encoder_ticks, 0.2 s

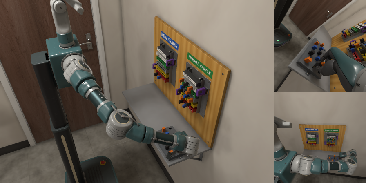R joints 45 69 -61 51 133 -84 -132, 465 -478 960, 25 16 -96, -9 99 14, 0, tips 15 37 124, 16 57 126, 7 44 66, -9 41 58, -21 40 53. Torso joints 837. Base. Camera 10 -1183 1974, 26 74 -62, 94 -35 -3
2562,2834,1357,2629,3564,1097,547,0,15,37,124,16,57,126,7,44,66,-9,41,58,-21,40,53,837,0,0,2048

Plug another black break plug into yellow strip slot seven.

2538,2905,1368,2760,3568,1193,606,1,17,55,117,19,40,119,7,44,63,-10,42,56,-21,41,52,837,0,0,2048
